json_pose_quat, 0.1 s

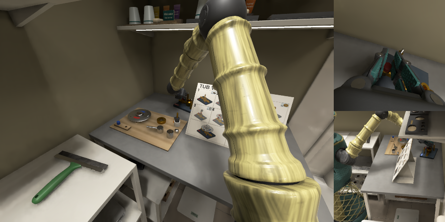R 860 -629 83, 44 -71 -55, -85 -53 0, 19. Base. Head -30 31. Camera 124 -44 495, 74 -43 -51, -51 -86 0
{"arm": {"position": [0.860, -0.629, 0.083], "rotation": [0.232, 0.769, -0.428, 0.414], "gripper": 0.019}, "base": [0.000, 0.000, 0.000], "head": [-0.530, 0.541]}

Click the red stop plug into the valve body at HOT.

{"arm": {"position": [0.860, -0.630, 0.071], "rotation": [0.230, 0.773, -0.429, 0.407], "gripper": 0.001}}
